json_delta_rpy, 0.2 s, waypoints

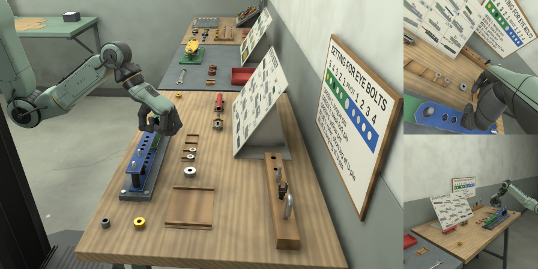R 524 -19 123, -7 -11 -99, 98 -21 -4, 19, tips 22 30 128, 23 82 130, 8 53 89, -13 49 79. Base. Camera 750 -856 626, -10 86 -50, 99 11 -1

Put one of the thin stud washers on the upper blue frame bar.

{"arm": {"position": {"x": 29.2, "y": 17.4, "z": -7.2}, "rotation": {"roll": 2.3, "pitch": -1.3, "yaw": -8.5}, "grip": 0.12, "thumb": {"thumb_x": 0.0, "thumb_y": 6.0, "thumb_z": -2.0}, "index": {"index_x": 1.0, "index_y": -7.0, "index_z": -2.0}, "middle": {"middle_x": 0.0, "middle_y": 0.0, "middle_z": -2.0}, "ring": {"ring_x": 0.0, "ring_y": 0.0, "ring_z": -1.0}}, "base": {"forward": 0.2, "left": 0.0, "turn_left": 0.0}}
